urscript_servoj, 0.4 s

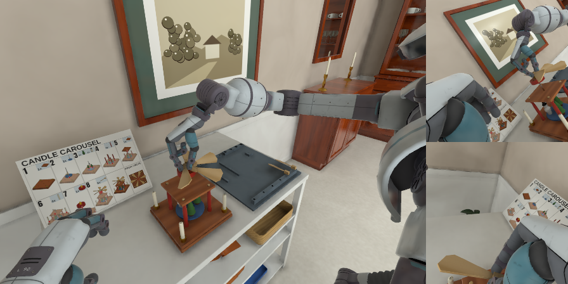R joints 106 12 -73 96 70 -72 47, 665 265 273, -23 16 -96, 76 65 -7, 0, tips 22 43 152, 24 70 155, 9 56 79. L joints 29 50 43 99 104 -89 -46, 559 600 296, 37 -35 -86, -61 60 -51, 62, tips 22 -17 153, 30 -99 154, 6 -99 154. Torso joints 447. Camera 224 640 664, 56 -68 -47, -77 -63 -2
servoj([1.8505, 0.2073, -1.2661, 1.6714, 1.2130, -1.2566, 0.8141]) # right
rq_move(255) # right
set_thumb([0.022, 0.043, 0.152]) # right
set_index([0.024, 0.070, 0.155]) # right
set_middle([0.009, 0.056, 0.079]) # right
servoj([0.5029, 0.8769, 0.7492, 1.7245, 1.8104, -1.5507, -0.7993]) # left
rq_move(123) # left
set_thumb([0.022, -0.017, 0.153]) # left
set_index([0.030, -0.099, 0.154]) # left
set_middle([0.006, -0.099, 0.154]) # left
set_torso([0.447])

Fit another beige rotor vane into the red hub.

servoj([1.8269, 0.2216, -1.2647, 1.6864, 1.1983, -1.2287, 0.8064]) # right
set_thumb([0.023, 0.057, 0.148]) # right
set_index([0.027, 0.054, 0.149]) # right
set_index([0.030, -0.100, 0.155]) # left
set_middle([0.006, -0.099, 0.155]) # left
